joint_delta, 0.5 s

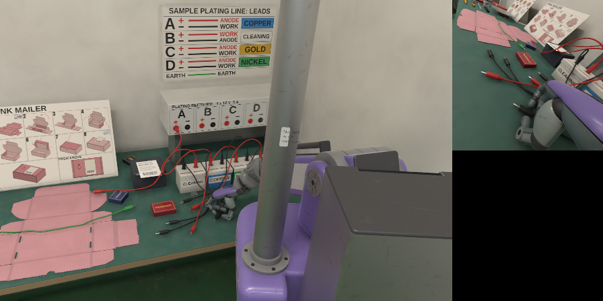R joints -18 61 27 43 -50 -64, 470 260 -3, -21 7 -97, 48 88 -4, 5, tips 17 31 104, 18 65 105, 6 36 86, -8 31 78, -18 32 70. Torso joints 689. Base. Camera -589 265 819, 88 -1 -47, 2 -100 5

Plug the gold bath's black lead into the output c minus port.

R500499501500500499496t500505500i500495500m500500500r500500500l501500500 B500500500
